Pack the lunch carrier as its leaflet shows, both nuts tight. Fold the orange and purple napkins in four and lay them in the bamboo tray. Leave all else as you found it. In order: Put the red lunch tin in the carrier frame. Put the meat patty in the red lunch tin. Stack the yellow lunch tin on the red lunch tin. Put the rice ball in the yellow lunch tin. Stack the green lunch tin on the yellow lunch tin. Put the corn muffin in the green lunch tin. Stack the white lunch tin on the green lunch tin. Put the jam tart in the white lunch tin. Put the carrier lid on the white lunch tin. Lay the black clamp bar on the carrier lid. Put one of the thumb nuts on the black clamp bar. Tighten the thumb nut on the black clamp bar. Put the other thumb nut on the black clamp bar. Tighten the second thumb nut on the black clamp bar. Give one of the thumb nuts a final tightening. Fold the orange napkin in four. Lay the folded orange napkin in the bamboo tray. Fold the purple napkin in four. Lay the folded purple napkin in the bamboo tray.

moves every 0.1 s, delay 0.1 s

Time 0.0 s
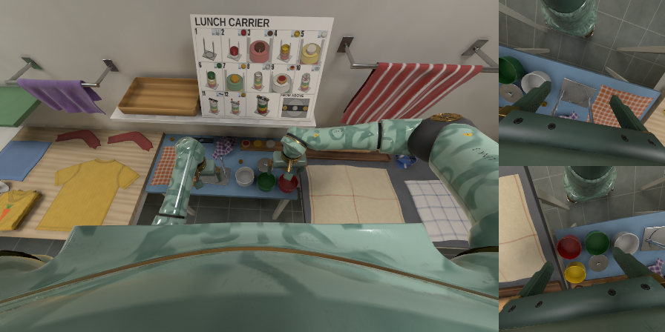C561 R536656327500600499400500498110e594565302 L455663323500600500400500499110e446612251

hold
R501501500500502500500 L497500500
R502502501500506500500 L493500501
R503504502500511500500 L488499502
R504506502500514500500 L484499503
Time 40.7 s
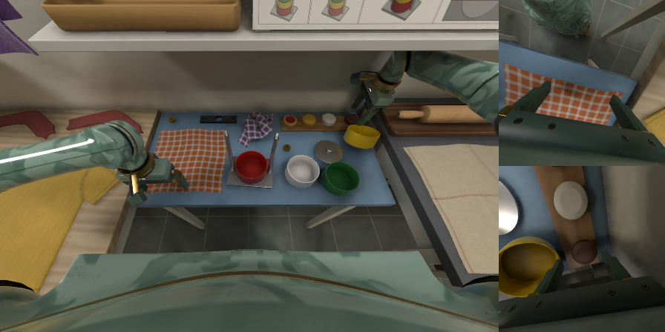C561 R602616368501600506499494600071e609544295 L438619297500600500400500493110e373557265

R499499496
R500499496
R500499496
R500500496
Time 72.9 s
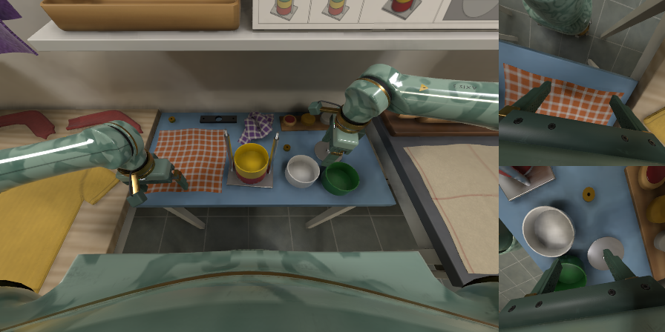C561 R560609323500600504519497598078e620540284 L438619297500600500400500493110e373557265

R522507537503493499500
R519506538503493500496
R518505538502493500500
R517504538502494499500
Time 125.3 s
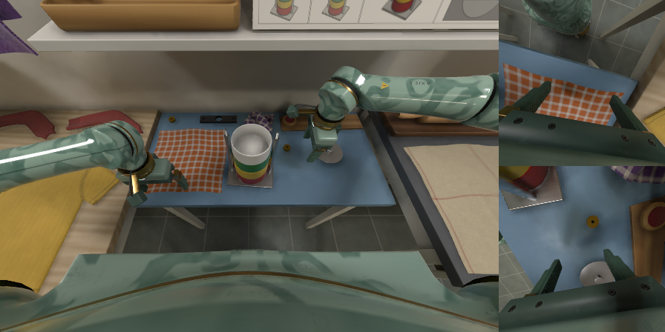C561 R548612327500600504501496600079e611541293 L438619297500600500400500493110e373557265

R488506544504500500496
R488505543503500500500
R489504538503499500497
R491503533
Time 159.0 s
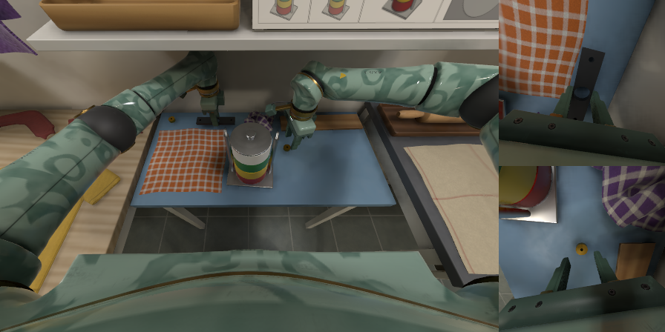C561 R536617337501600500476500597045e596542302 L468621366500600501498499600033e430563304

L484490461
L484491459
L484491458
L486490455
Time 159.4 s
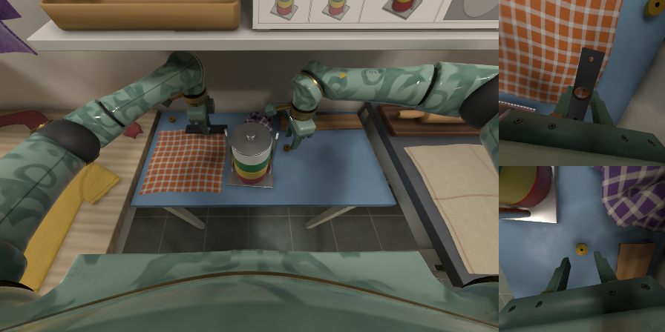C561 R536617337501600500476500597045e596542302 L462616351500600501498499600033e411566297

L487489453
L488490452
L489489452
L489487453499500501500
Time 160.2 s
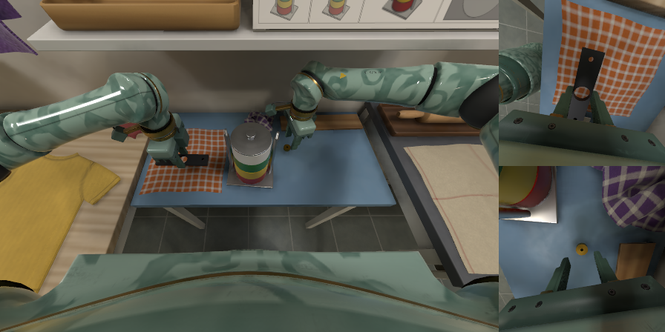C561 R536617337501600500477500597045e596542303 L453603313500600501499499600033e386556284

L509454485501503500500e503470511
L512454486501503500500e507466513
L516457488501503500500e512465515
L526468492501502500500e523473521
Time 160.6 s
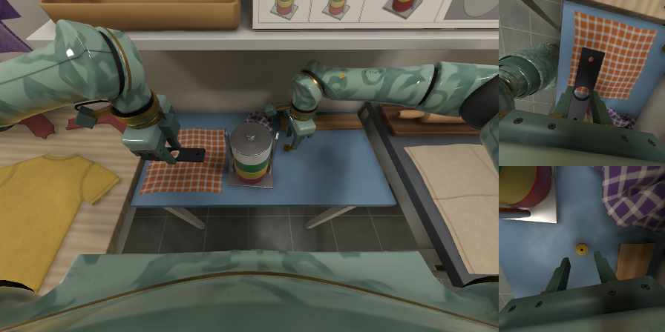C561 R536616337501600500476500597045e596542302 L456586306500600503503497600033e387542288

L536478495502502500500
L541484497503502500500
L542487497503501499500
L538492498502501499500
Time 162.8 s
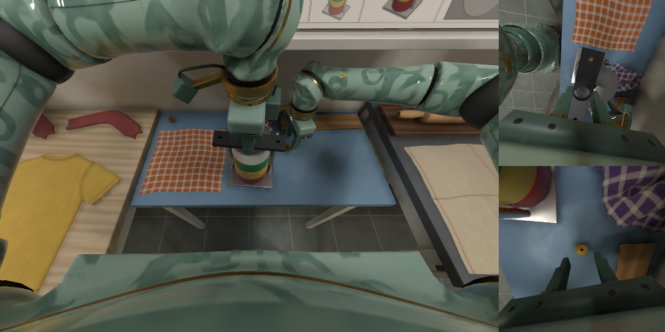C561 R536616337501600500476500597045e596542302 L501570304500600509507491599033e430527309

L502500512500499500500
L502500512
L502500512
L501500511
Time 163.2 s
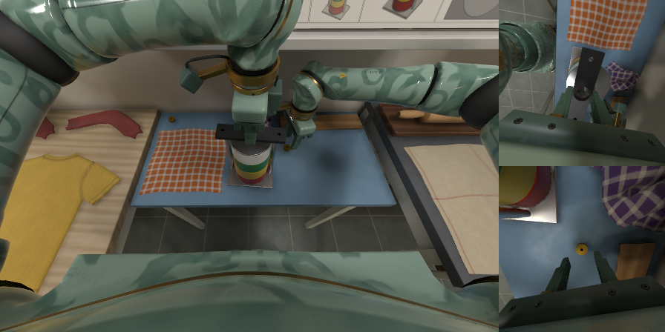C561 R536616337501600500476500597045e596542302 L502571310500600508506492599033e430528309

L501501507
L500502504
hold
L500501501
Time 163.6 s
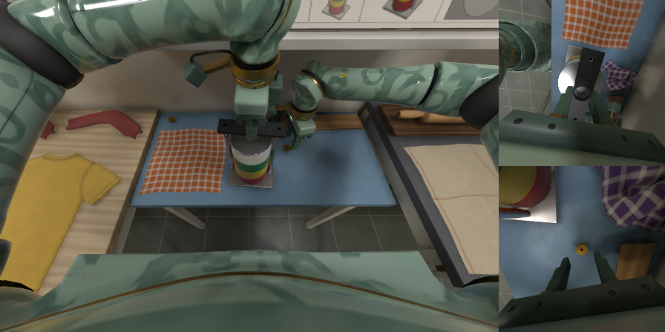C561 R536616337501600500476500597045e596542302 L503571314500600508507492599033e431530309

hold
hold
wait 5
L500499499500500499500
L500500499e499506500
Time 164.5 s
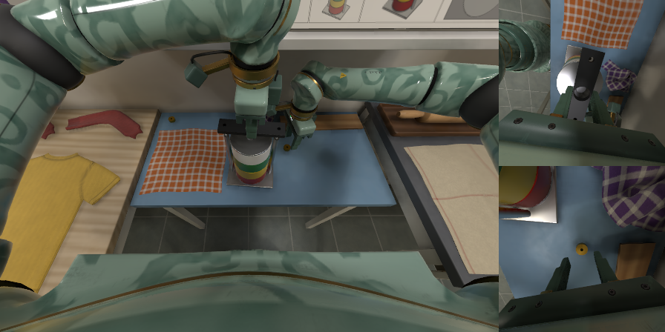C561 R536616337501600500476500597045e596542302 L503572314500600509506491599033e431530309

L500501499499500499500
L500501499
L500502499
L500503499499500500500
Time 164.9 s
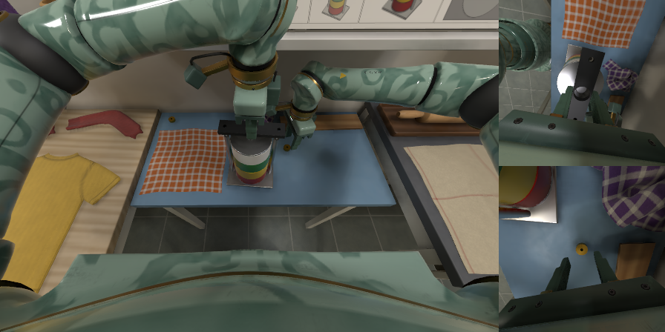C561 R536617337501600500476500597045e596542302 L503572314502600508506492600033e430532309

L500503499
L500503499499500500500
L500503499498500500500
L500503500497500500500
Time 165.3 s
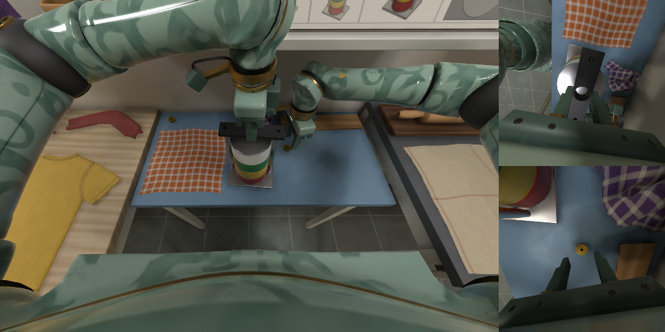C561 R536617337501600500476500597045e596542302 L503574314502600506506494600033e430534309

L500503500497500500500
L500503499498500500500
L500503499498500500500
L500504500
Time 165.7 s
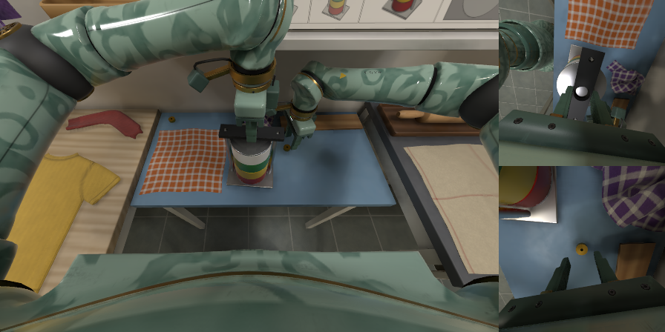C561 R536617337501600500476500597045e596542302 L503576314502600502506498600033e430535309

L500504500
L500503499
L500502499
L500502499
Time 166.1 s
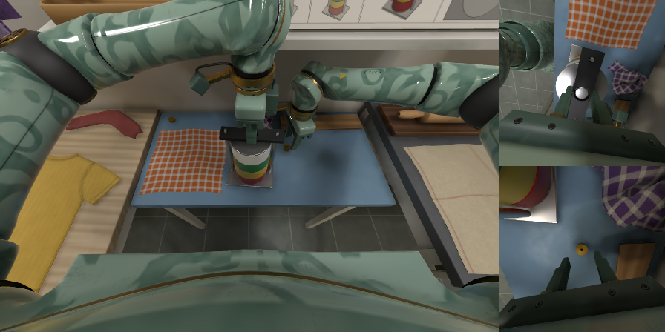C561 R536617337501600500476500597045e596542302 L503578314502600501506499600033e430537309

hold
hold
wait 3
L500500500500500500515
hold
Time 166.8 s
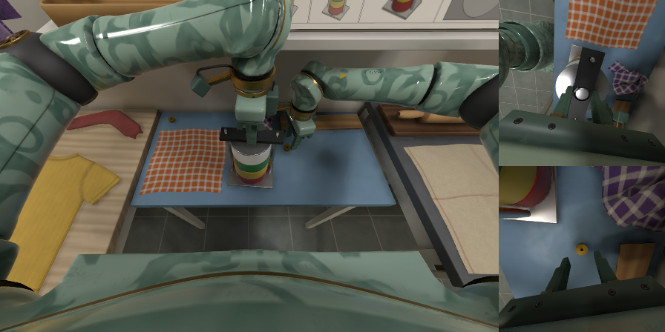C561 R536617337501600500476500597045e596542302 L503578314501600501506499600033e431537309

hold
hold
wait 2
L500498499
L500497499
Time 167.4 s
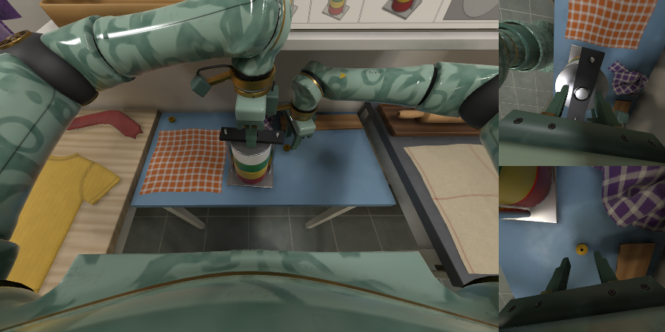C561 R536617337501600500476500597045e596542302 L503578314501600501506499600048e431537309

L500495499
L500493499
L499493497
L499494493
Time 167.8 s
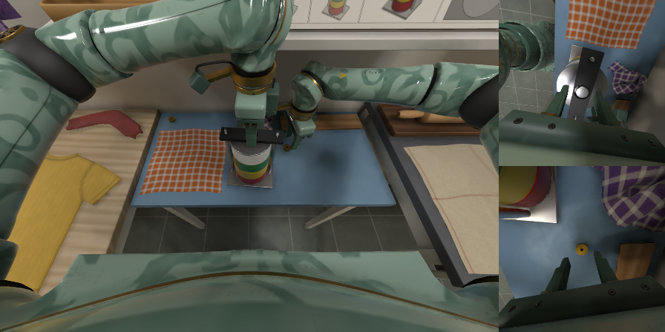C561 R536617337501600500476500597045e596542302 L503577314501600501506499600048e431535309

L499495486
L498497480
L498499477e499498500
L498500476e500499500
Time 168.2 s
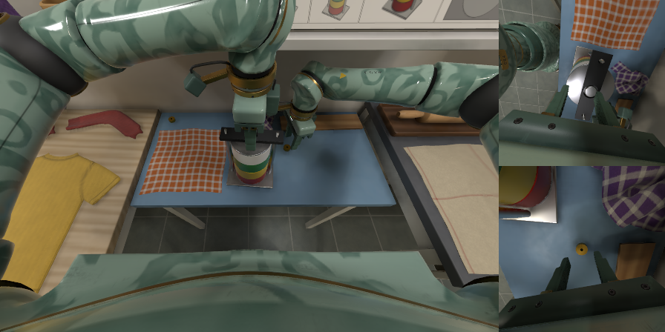C561 R536617337501600500476500597045e596542302 L502574310502600501506499600048e430532309

L498500479e500498500
L499499484
L499500490
L500500496
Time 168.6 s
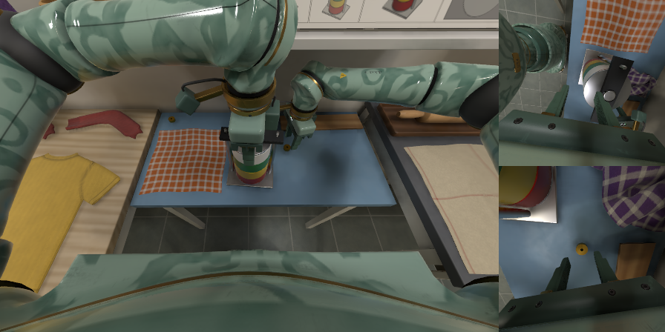C561 R536616337501600500476500597045e596542302 L502574300502600501506499600048e430531309

hold
L500499499
hold
L495500499500500500512
L486500498
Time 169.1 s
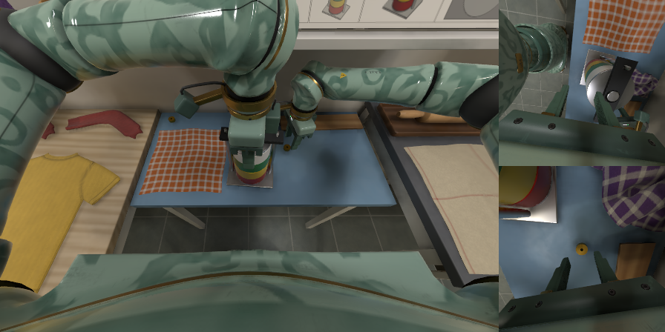C561 R536616337501600500477500597045e596542302 L502574299501600501506499600048e430531309

L474500497
L463499496
L457500495e458504487
L456501495e457506484
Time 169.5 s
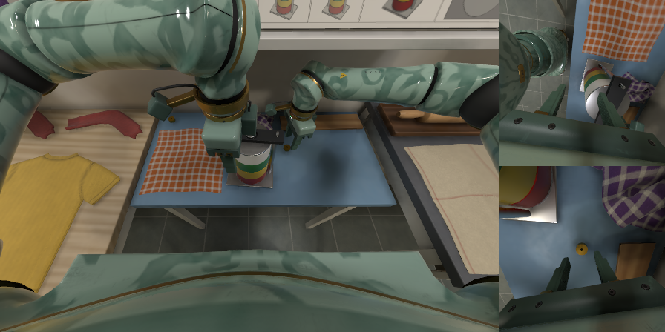C561 R536616337501600500476500597045e596542302 L493574298502600501506499600060e418531306

L456506498e457508480
L456515502499499501500e457516477
L457520505499498501500e460521474
L457522507500498502500e462522471
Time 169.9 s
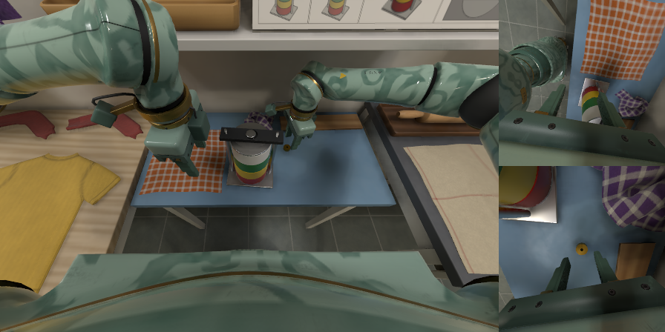C561 R536617337501600500476500597045e596542302 L471578297502600501506499600060e399536298

L458524509500498502500
L461527510500498501500
L465530514500498501500
L470533517500498501500
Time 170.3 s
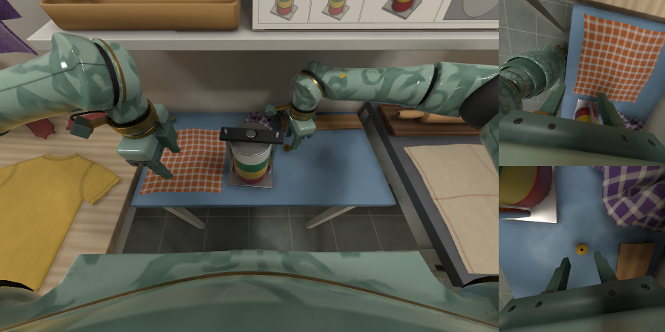C561 R536616337501600500476500597045e596542302 L453589301501600500503500600060e383546284

L473535520500498500500
L475534523500498500500
L477529529
L481521538501499500500
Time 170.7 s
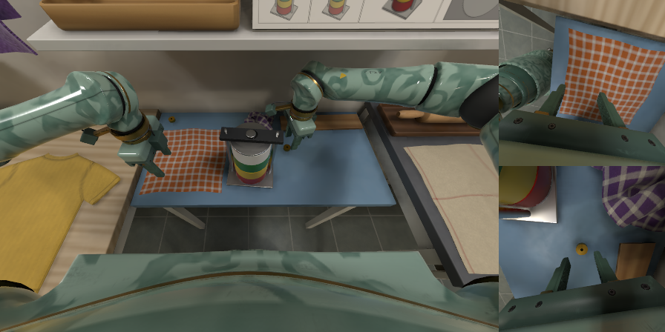C561 R536616337501600500476500597045e596542302 L440604310500600499500501600060e377555274

L485516543
L486513545
L486511546
L487511547
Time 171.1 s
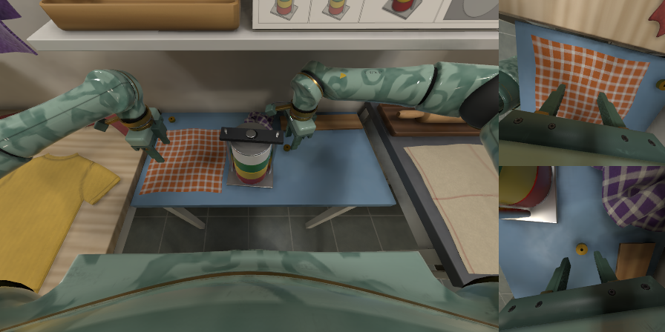C561 R536617337501600500476500597045e596542302 L432613328500600499499501600060e381560276

L489509544
L492506538
L495504533
L496503532
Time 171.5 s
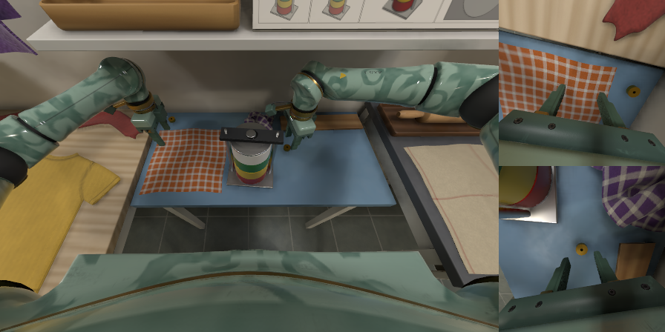C561 R536617337501600500476500597045e596542302 L426617346500600499499501600060e389563284

L497502532
L497502532
L498501528
L499501521
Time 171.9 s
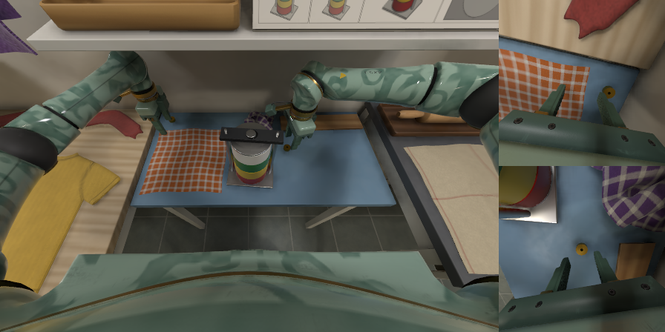C561 R536617337501600500476500597045e596542302 L423619360500600499499501600060e399563292

L500500514
hold
hold
hold
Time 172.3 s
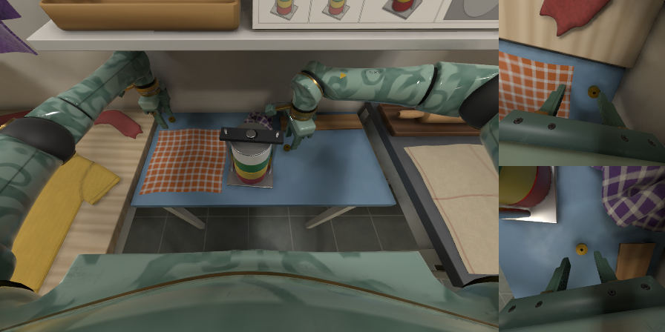C561 R536617337501600500476500597045e596542302 L422620366500600499499501600060e405562296

hold
hold
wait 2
R500501499500499500500 L500499501
R499503500 L501500503
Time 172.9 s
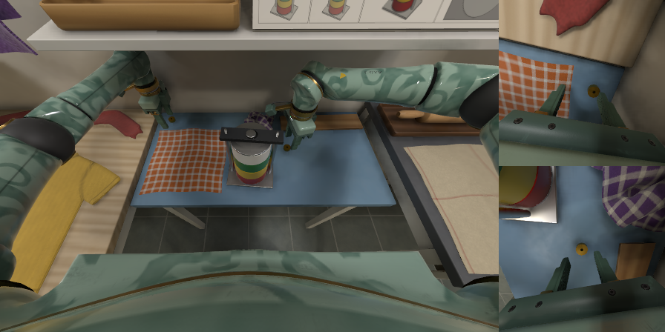C561 R536617337501600500476500597045e596542302 L423620366500600500499500600060e405562296

R499505500500498500500 L501501504
R498507499500497501500 L501502505
R498508499500497501500 L501502505
R498508500500498500500 L501502504
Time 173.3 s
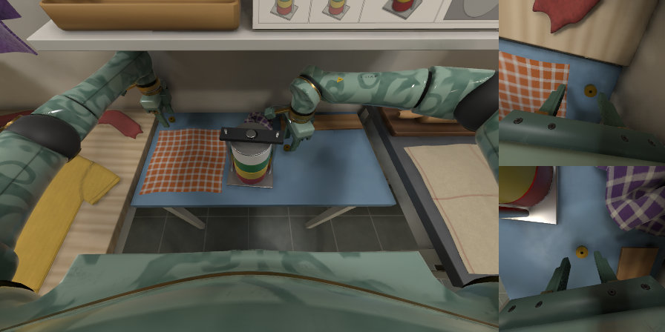C561 R535619337500600500473500596045e596544302 L423620368500600500499500600060e407561297

R499507500500498500500 L501504503
R499507499 L500505501
R500507499 L500506500
R500506500 L500506499
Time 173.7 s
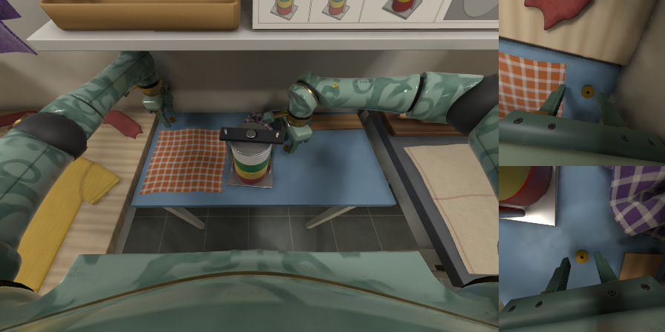C561 R535623337500600500471500596045e595546303 L423622369500600500499500600060e409562298

R500506500 L500506499
R500506499 L500505500
R500504499 L501504500
R500503499 L500502499
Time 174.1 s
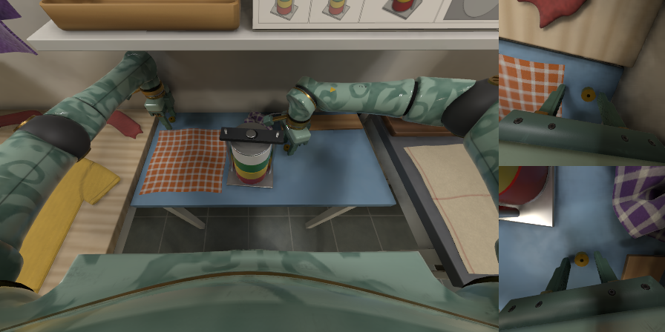C561 R535626337500600500471500596045e594547303 L423625369500600500499500600060e410563298

L500501499
hold
hold
hold
R500499500500500500460 L500499500501500500460
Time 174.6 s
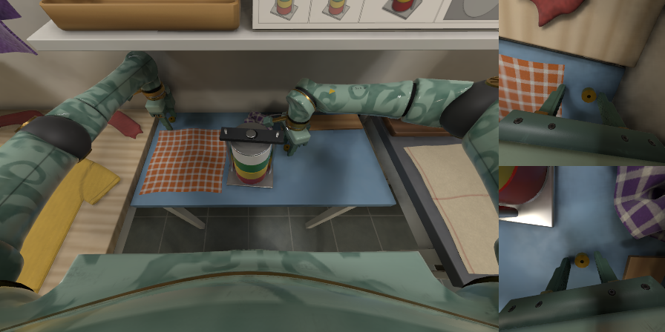C561 R535627337500600500471500596045e594548303 L423626369500600500499500600060e411563298

R500499500500500500460 L500499500501500500460
R500500500500500500463 L499499499500499500460
L500499499500499500490
L500499500500500500490
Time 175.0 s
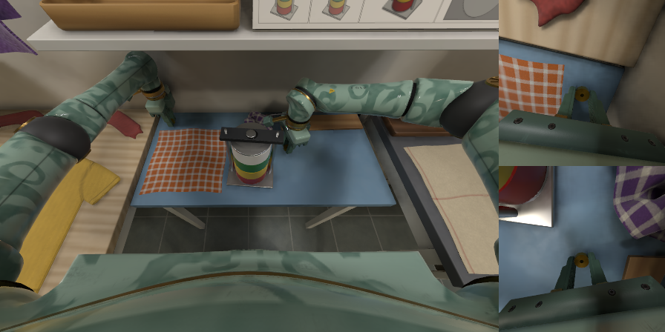C561 R535626337500600500471500596024e594548303 L423626369500600500499500600024e410563298

R500500499 L500500500500501500490
hold
hold
hold
